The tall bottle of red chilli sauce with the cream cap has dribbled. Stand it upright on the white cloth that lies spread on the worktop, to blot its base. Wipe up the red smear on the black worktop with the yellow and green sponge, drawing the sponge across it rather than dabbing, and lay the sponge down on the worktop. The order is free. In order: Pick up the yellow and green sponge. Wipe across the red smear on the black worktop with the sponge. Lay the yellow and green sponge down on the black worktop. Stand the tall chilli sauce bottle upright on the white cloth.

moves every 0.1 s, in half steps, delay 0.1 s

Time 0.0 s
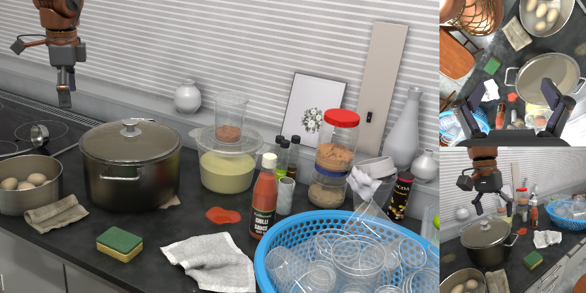C527 R418597490500600500481500598096e392517439

hold
R508508491501504502500
R522520478501510506495
R541534463501516511500
R555548451503522514495
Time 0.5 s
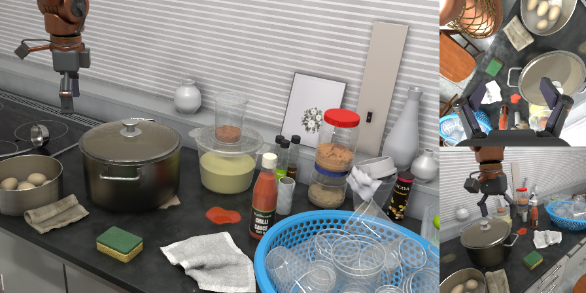C527 R421600487497600501486499599091e394518438

R563558441503528517500
R566562437503530517497
R568564441503528517500
R563570441501528518500
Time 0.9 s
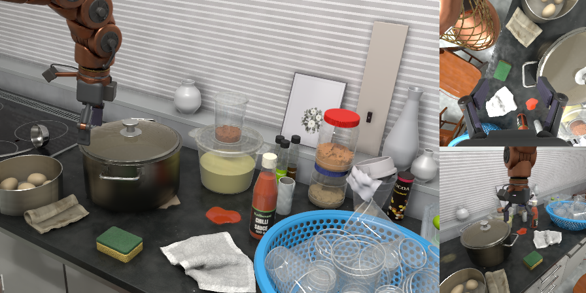C527 R435613475485599505506496600085e411522431

R559576450503530517500
R555582455503530517497
R549590461503528517500
R543598471502526515500
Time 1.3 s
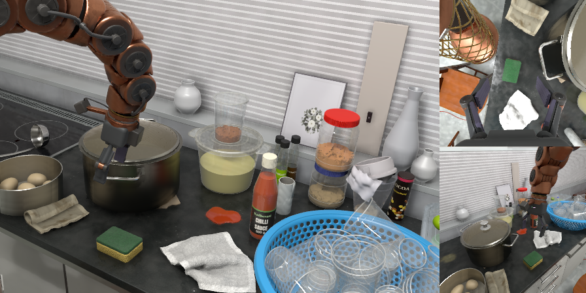C527 R447630464472595511528497596082e430531423

R534600479503526514500
R528600484502524512500
R520584491503520510500
R512564498501514506500
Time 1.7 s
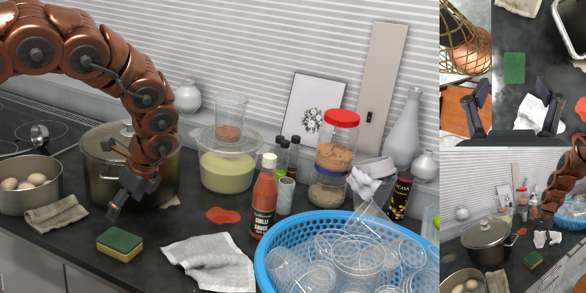C527 R454648460465592518544499590083e448546419

R507534501499508503500
R504514500
hold
R500500500502500499500
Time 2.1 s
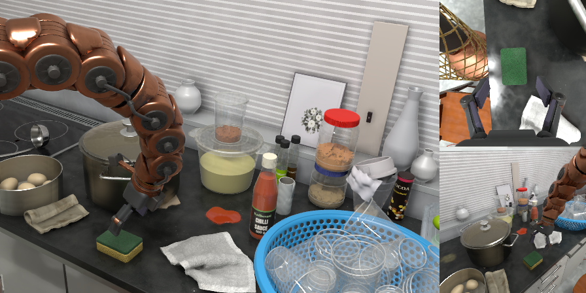C527 R456657459463591520550501587083e453554419

hold
hold
R495510503
R489526509
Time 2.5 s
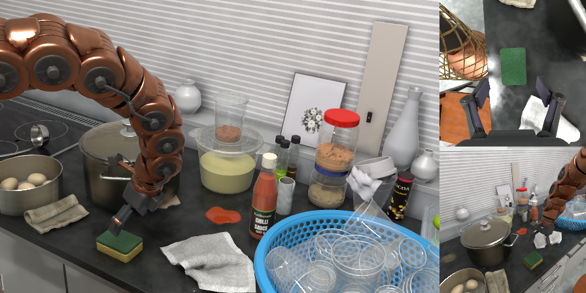C527 R456657460463591521550500587082e453554419

R483544514500498500500
R478556517
R479558516
R484550512500500500465
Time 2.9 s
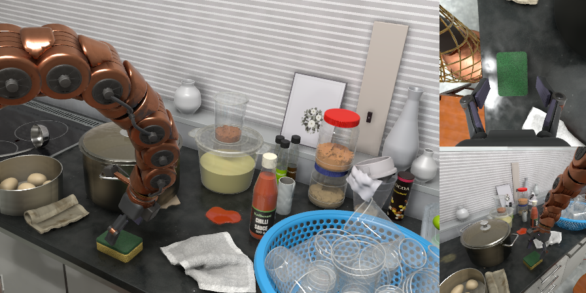C527 R452668463463591521549500587083e455559423

R489540504
R492530502
R496516500
R498506501
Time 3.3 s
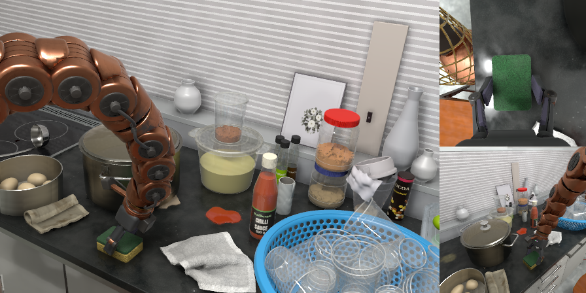C527 R450675464463590521549500587067e457566426

hold
hold
hold
R503480498
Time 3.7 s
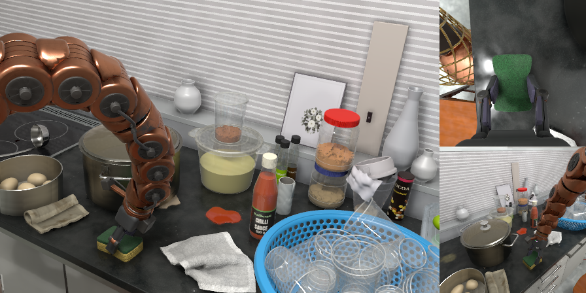C527 R450676464463591521549500587049e457566426

R510458497
R520444498500506500497e492462477
R530446504500514500496
R536460512500522500508
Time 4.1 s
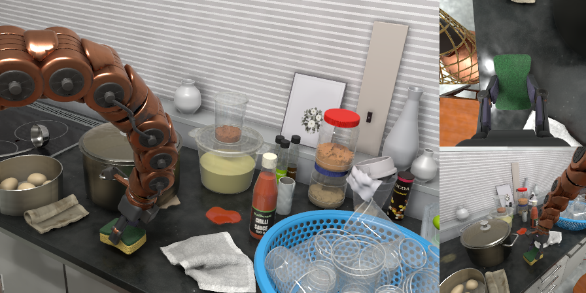C527 R452668464464591521550500586049e455561424

R541476520500530500500
R545486527500534500500
R546492529500536500500
R546494529500536500500
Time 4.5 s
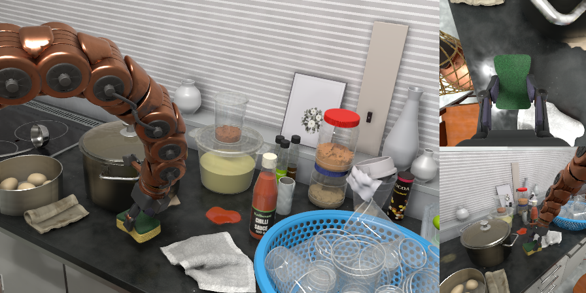C527 R462662469469591529569500572048e456558422

R545494527500538500500
R545494527502538499500
R548494528502538499500
R551496529502538499500
